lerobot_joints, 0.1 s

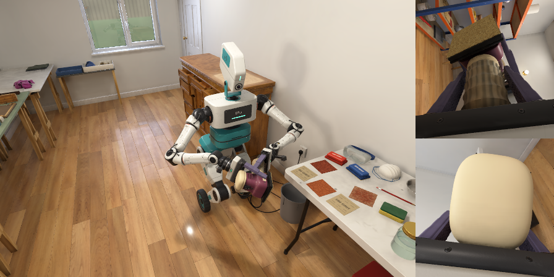R joints 43 50 -37 106 -123 35 93, 647 -171 875, 80 53 -28, -18 -23 -96, 98. L joints 65 22 -80 94 -19 -11 -5, 577 -154 878, 53 -85 1, -1 1 100, 82. Torso joints 175. Base. Camera 1350 -732 1669, -79 33 -52, 41 91 -4
{"right_j1.pos": 42.9, "right_j2.pos": 50.0, "right_j3.pos": -37.3, "right_j4.pos": 106.4, "right_j5.pos": -123.4, "right_j6.pos": 35.5, "right_j7.pos": 92.9, "right_grip.pos": 76, "left_j1.pos": 64.6, "left_j2.pos": 22.1, "left_j3.pos": -80.0, "left_j4.pos": 94.0, "left_j5.pos": -19.0, "left_j6.pos": -11.4, "left_j7.pos": -4.8, "left_grip.pos": 64, "t1.pos": 175.4, "forward.pos": 0.0, "left.pos": 0.0, "turn_left.pos": 0.0}

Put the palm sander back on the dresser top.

{"right_j1.pos": 43.2, "right_j2.pos": 50.4, "right_j3.pos": -37.2, "right_j4.pos": 106.7, "right_j5.pos": -123.1, "right_j6.pos": 35.9, "right_j7.pos": 92.9, "right_grip.pos": 69, "left_j1.pos": 64.7, "left_j2.pos": 22.5, "left_j3.pos": -80.0, "left_j4.pos": 94.5, "left_j5.pos": -19.0, "left_j6.pos": -11.0, "left_j7.pos": -4.8, "left_grip.pos": 64, "t1.pos": 175.9, "forward.pos": -0.2, "left.pos": 0.0, "turn_left.pos": 0.0}
